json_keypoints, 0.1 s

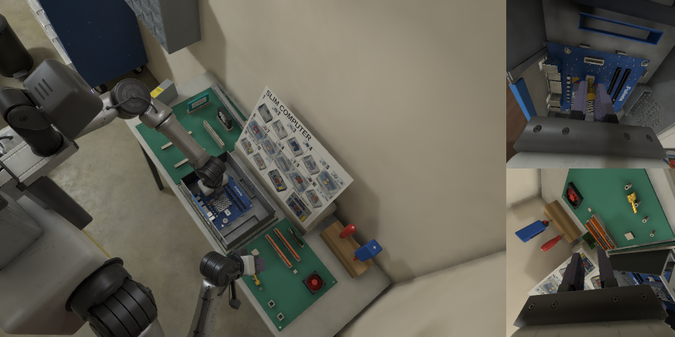R 348 -355 181, 57 -38 -73, -47 58 -67, 24. L 472 -60 67, 2 -2 -100, 98 -22 2, 14. Base. Camera 135 -412 1254, 38 23 -90, 65 -76 8
{"right": {"points": [278.8, -309.5, 268.4, 358.1, -367.5, 196.0, 337.5, -341.9, 166.4]}, "left": {"points": [469.5, -56.9, 187.0, 488.2, -63.4, 67.4, 455.0, -55.9, 66.7]}, "base": [0.0, 0.0, 0.000]}

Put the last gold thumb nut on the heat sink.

{"right": {"points": [278.5, -309.5, 268.3, 357.8, -367.5, 195.9, 337.1, -341.9, 166.3]}, "left": {"points": [469.4, -57.0, 186.9, 482.0, -68.6, 67.3, 459.7, -50.1, 66.6]}}
